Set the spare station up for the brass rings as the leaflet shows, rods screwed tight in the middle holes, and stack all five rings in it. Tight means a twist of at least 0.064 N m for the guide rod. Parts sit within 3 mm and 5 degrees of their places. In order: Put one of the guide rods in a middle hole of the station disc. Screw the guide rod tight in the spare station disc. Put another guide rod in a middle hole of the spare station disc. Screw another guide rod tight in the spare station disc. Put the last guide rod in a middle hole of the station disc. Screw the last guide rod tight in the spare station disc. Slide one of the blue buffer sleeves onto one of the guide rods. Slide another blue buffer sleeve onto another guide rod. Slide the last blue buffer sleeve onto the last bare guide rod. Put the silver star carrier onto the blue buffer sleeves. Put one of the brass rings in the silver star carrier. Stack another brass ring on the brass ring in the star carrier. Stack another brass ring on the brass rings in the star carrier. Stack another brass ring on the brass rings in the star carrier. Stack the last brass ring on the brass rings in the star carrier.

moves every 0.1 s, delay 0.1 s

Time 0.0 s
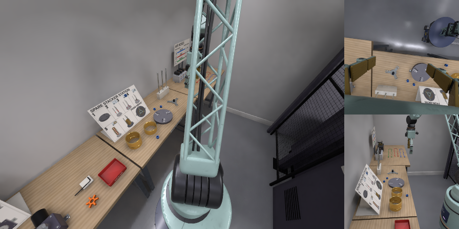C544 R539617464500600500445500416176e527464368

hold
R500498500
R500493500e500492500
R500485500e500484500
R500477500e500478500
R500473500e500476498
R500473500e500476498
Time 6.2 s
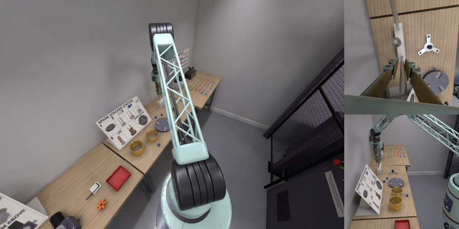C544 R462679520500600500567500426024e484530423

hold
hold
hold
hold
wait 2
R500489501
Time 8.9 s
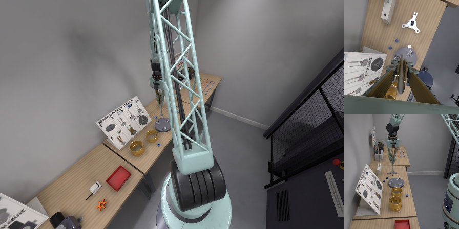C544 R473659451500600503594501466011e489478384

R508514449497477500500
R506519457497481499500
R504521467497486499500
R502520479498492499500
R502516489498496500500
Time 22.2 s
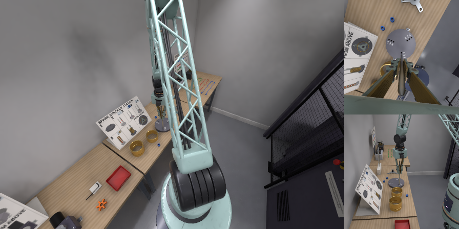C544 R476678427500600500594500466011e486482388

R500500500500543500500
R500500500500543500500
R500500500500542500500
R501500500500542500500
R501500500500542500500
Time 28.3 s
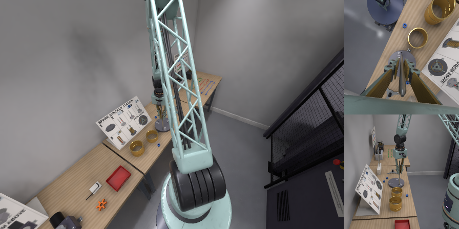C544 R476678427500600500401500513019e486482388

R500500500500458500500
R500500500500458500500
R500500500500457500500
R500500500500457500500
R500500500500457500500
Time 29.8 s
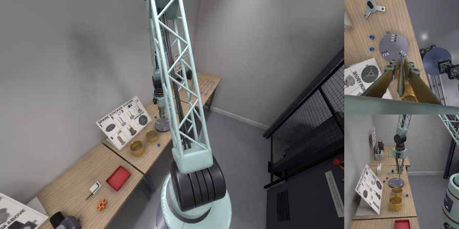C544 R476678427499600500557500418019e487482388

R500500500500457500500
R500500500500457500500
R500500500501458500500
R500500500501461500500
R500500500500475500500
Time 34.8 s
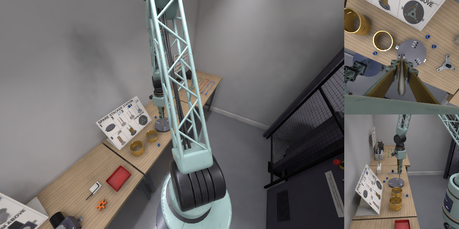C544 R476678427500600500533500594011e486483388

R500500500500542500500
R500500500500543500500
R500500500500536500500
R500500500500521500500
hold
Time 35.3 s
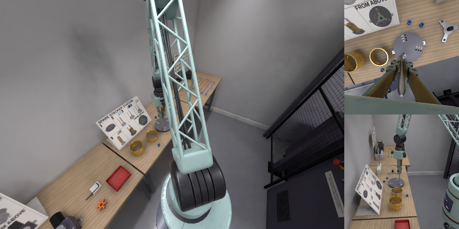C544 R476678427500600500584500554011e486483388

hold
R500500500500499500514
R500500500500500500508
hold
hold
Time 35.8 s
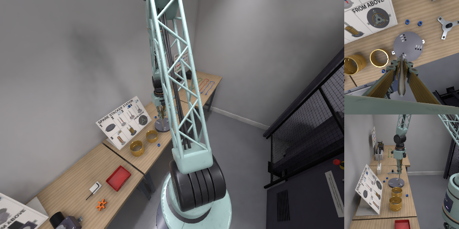C544 R476678427500600500587500549015e486483388

R500500500500498500500
R500500500500486500500
R500500500500470500500
R500500500500460500500
R500500500500457500500
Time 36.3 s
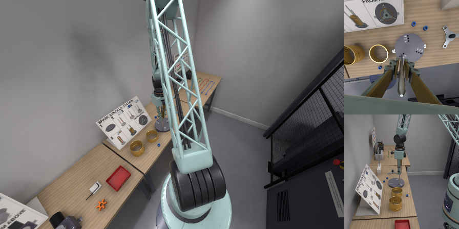C544 R476678427500600500570500571019e486483388

R500500500500457500500
R500500500500457500500
R500500500500457500500
R500500500500457500500
R500500500500458500500
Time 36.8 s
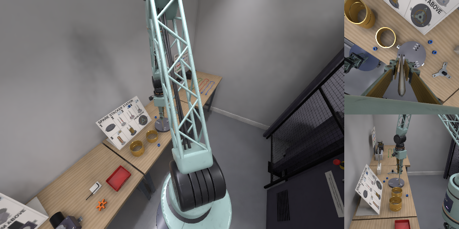C544 R476678427500600500501500600019e486483388

R500500500500458500500
R500500500500457500500
R500500500500457500500
R500500500500458500500
R500500500500458500500
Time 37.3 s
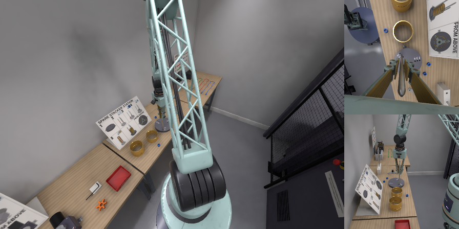C544 R476678427500600500431500572019e486483388

R500500500500457500500
R501500500500457500500
R501500500500457500500
R500500500500458500500
R500500500500458500500
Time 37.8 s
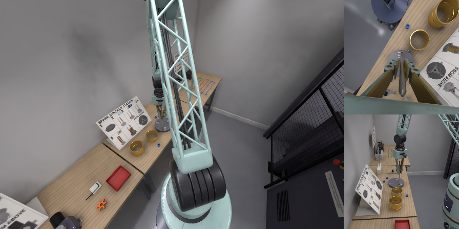C544 R476678427500600500401500511019e486483388

R500500500500458500500
R500500500500457500500
R500500500500457500500
R500500500500457500500
R500500500500457500500
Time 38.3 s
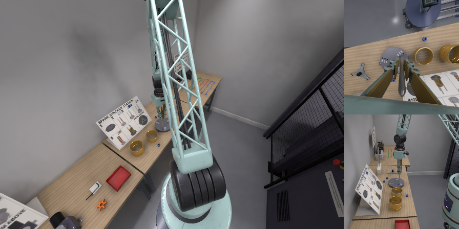C544 R476678427500600500425500434019e487483388

R500500500500458500500
R500500500501458500500
R500500500501458500500
R500500500500457500500
R500500500500457500500
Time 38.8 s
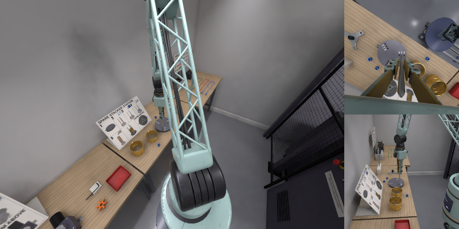C544 R476678427500600500492500400019e487483388

R500500500500457500500
R500500499500458500500
R500500500500458500500
R500500500500457500500
R500500500500457500500
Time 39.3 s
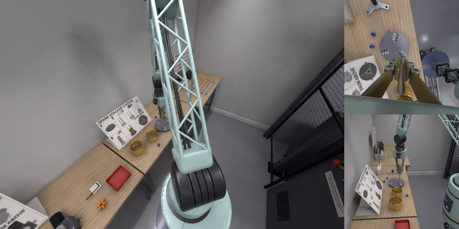C544 R476678427499600500564500423019e487483388

R500500500501458500500
R500500500501458500500
R500500500500457500500
R500500500500461500500
R500500500500476500500
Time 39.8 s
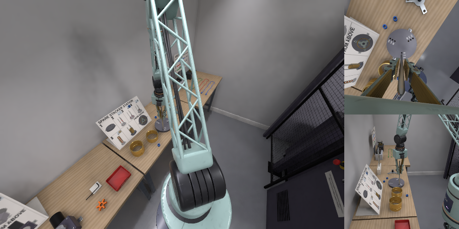C544 R476678427500600500599500489019e487483388

hold
hold
hold
R500500500500500500481
hold
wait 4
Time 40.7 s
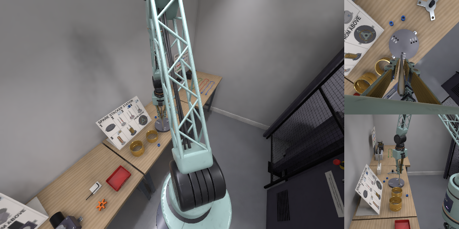C544 R476678427500600500600500503019e487483388

hold
hold
hold
hold
R500500500500504500500
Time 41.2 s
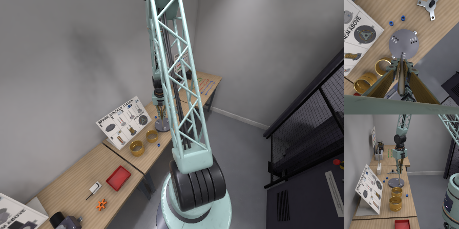C544 R476678427500600500600500503011e487483388

R500500500500519500500
R500500500500534500500
R500500500500542500500
R500500500500543500500
R501500500500543500500
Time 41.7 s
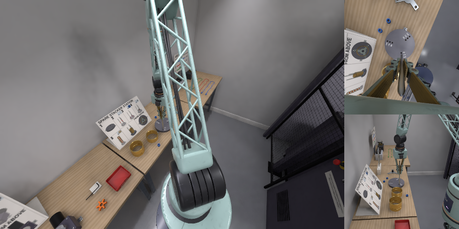C544 R476678427500600500590500456011e486483388

R501500500500542500500
R500500500500542500500
R500500500500543500500
R501500500500543500500
R501500500500543500500
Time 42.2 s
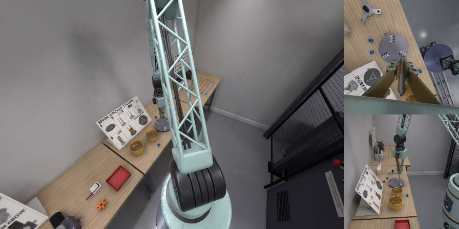C544 R476678427500600501541501409011e486483388

R501500500500543500500
R501500500500542500500
R501500500500542500500
R501500500500543500500
R501500500500543500500
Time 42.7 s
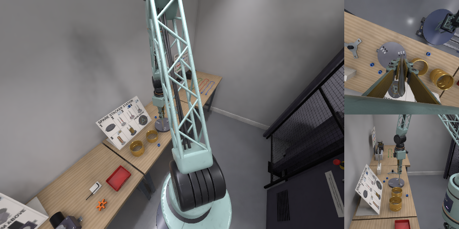C544 R476678427500600500467500406011e486483388

R501500500500542500500
R501500500500542500500
R501500500500543500500
R501500500500543500500
R500500500500543500500
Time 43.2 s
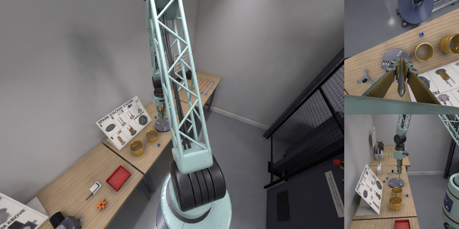C544 R476678427500600500407500463011e486483388

R500500500500543500500
R500500500500542500500
R501500500500542500500
R501500500500543500500
R500500500500543500500
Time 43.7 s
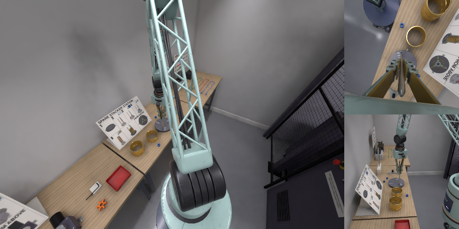C544 R476678427500600500405500530011e486483388

R500500500500543500500
R500500500500542500500
R501500500500543501500
R500500500500543501500
R500500500500543500500
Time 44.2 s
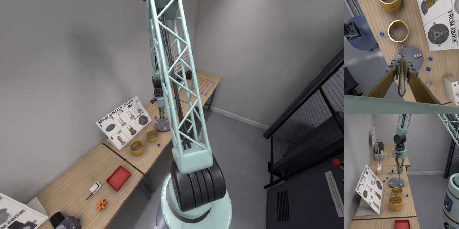C544 R476678427500600500460500591011e486483388

R500500500500542500500
R500500500500542500500
R500500500500543500500
R500500500500543500500
R500500500500543500500
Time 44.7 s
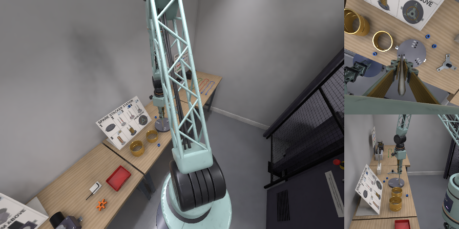C544 R476678427500600500534500594011e486483388

R500500500500543500500
R500500500500543500500
R500500500500534500500
R500500500500518500500
hold
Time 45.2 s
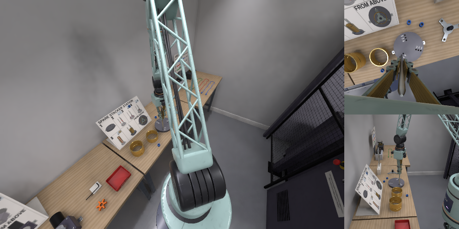C544 R476678427500600500585500553011e486483388

R500500500500501500500
hold
hold
R500500500500500500515
R500500500500500500508
hold
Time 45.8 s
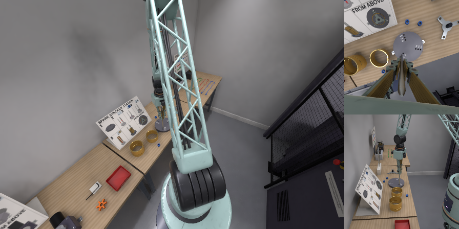C544 R476678427500600500587500549011e486483388

hold
hold
hold
R500500500500492500500
R500500500500476500500
R500500500500462500500
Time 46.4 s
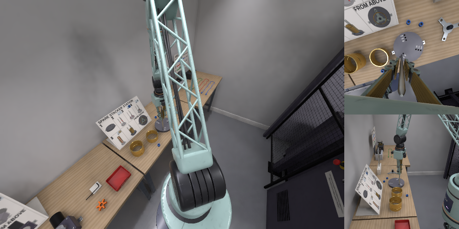C544 R476678427500600500583500556019e486483388

R500500500500457500500
R500500500500457500500
R500500500500457500500
R501500500500457500500
R501500500500457500500
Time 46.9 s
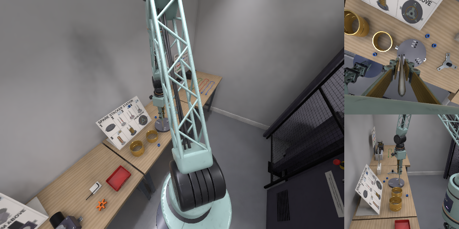C544 R476678427500600500522500598019e486483388

R500500500500457500500
R500500500500457500500
R500500500500457500500
R500500500500457500500
R500500500500458500500
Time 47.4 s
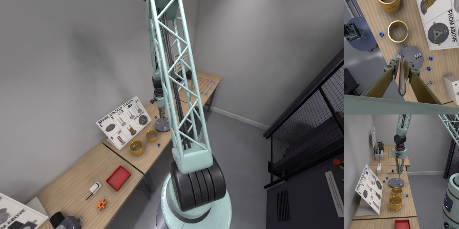C544 R476678427500600500447500585019e486483389

R500500500500457500500
R500500500500457500500
R500500500500457500500
R500500500500457500500
R500500500500457500500
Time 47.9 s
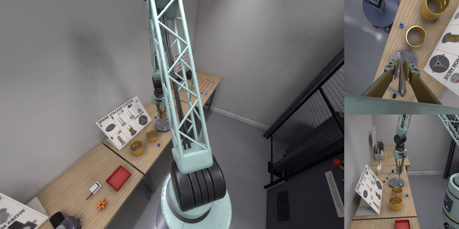C544 R476678427500600500403500524019e487483389

R500500500500457500500
R500500500500457500500
R500500500500457500500
R500500500500458500500
R500500500501457500500
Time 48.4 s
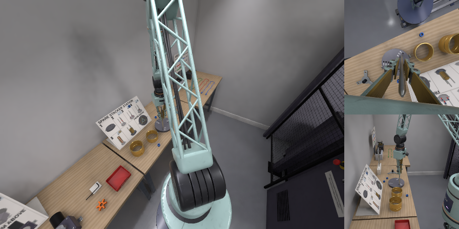C544 R476678427500600500414500449019e487483389

R500500500501457500500
R500500500500458500500
R500500500500458500500
R500500500500457500500
R500500500500457500500
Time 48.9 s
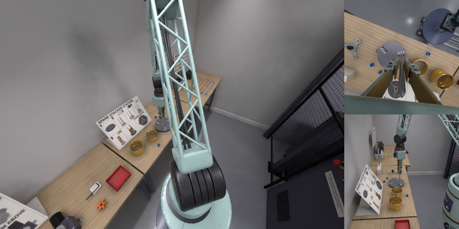C544 R476679427499600500473500404019e487483388

R500500500500457500500
R500500500500465500500
R500500500500481500500
hold
hold
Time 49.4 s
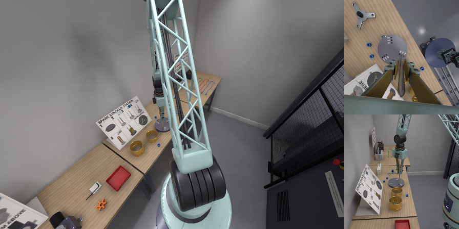C544 R476679427500600500529500404019e487483389

hold
R500500500501500500481
hold
hold
hold
hold
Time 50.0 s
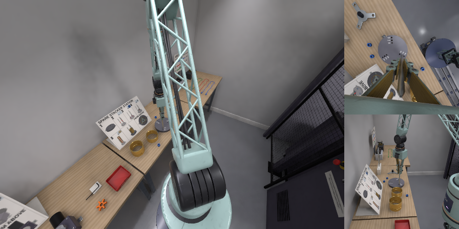C544 R476679427500600501529501404011e486483389

hold
R500500500500508500500
R500501500500524500500
R500502500499538500500
R500502500499543500500
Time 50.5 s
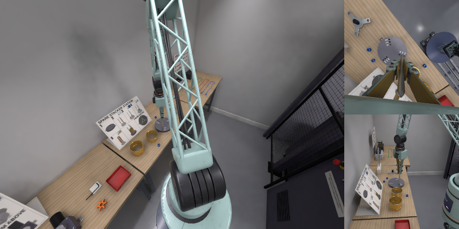C544 R476679427500600501507501400011e486483389

R500503500500543500500
R500504500500543500500
R500504500500543500500
R500504500500543500500
R500504500500543500500
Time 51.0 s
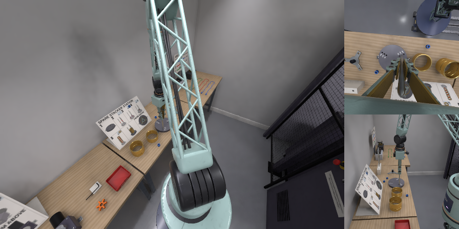C544 R476679427500600500435500424011e486483389

R500504500500543500500
R500504500500544500500
R500504500500544500500
R500504500500543500500
R501504500500543500500
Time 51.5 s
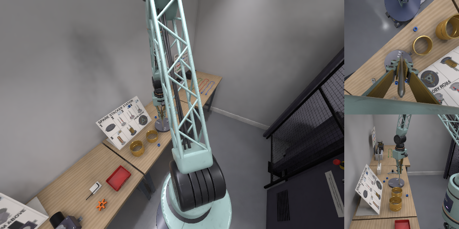C544 R476679427500600500401500483011e486483389

R501504500500543500500
R501503500500543500500
R500503500500544500500
R500503500500544500500
R501503500500544500500
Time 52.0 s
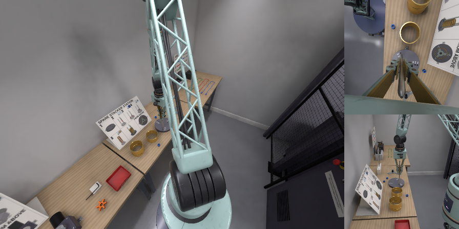C544 R476679427500600501422500563011e486483389

R501503500500543501500
R500502499500543501500
R500502499500544500500
R500502500499544500500
R500502500499544500500
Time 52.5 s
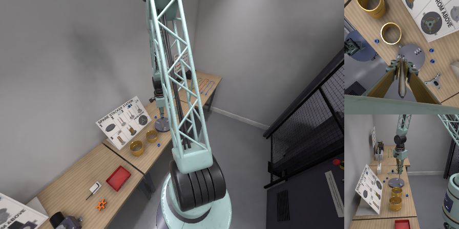C544 R476679427500600501488499599011e486483389

R500502500500543500500
R500502500500543500500
R500502500500544500500
R500501500500544500500
R500501500500543500500
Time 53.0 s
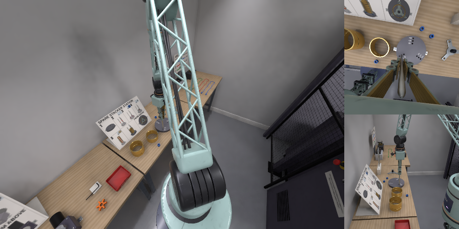C544 R476679427500600500554500584011e486484389

R500501500500536500500
R500501500500520500500
hold
hold
R500501500500500500515
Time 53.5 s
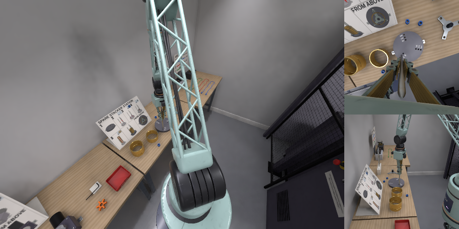C544 R476680427500600500587500549011e486484389

hold
hold
hold
R500499500500499500500
R500489500500493500500
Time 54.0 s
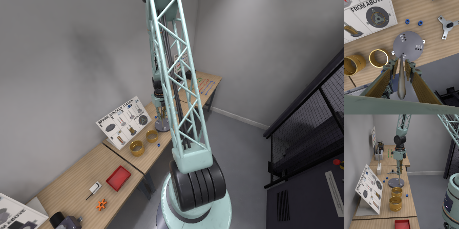C544 R476680427500600500587500549026e486484389

R500476500500486500500
R500460500500476500500
R500450500500469500500
R500444500500464500500
R500443500499463500500
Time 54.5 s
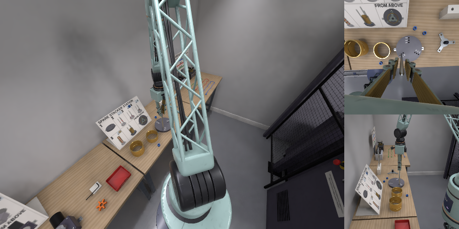C544 R476663427500600501563499578026e489474378

R500448501499467499500
R500456501499471499500
R500469501499474499500
R500481506499476500500
R499490519499474500500
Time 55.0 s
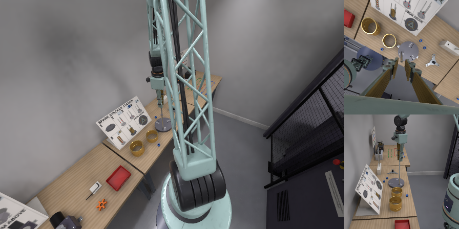C544 R476640427500600501513499599026e494460360

R499492532499470500500
R498494546499470500500
R498497555499473500500
R499500559500476500500
R498501560501477500500
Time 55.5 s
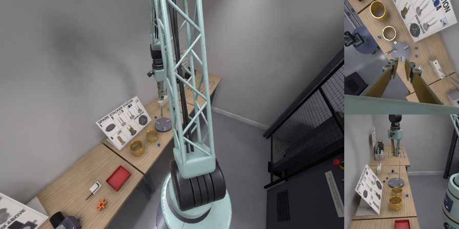C544 R475637447500600499464501593026e494465368

R498501559502476500500
R497501559502474500503
R497501560502471500500
R497501560503468500506
R497501560503466501500
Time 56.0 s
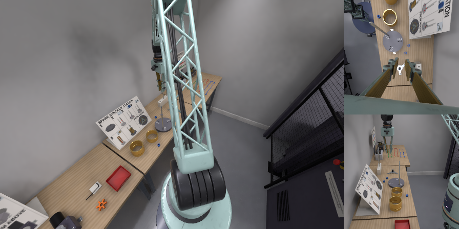C544 R474637474500600497429502571026e493479386

R497501559503465501504
R497501560503465500500
R497501559503465500500
R497501560502465501500
R498503559502466501500
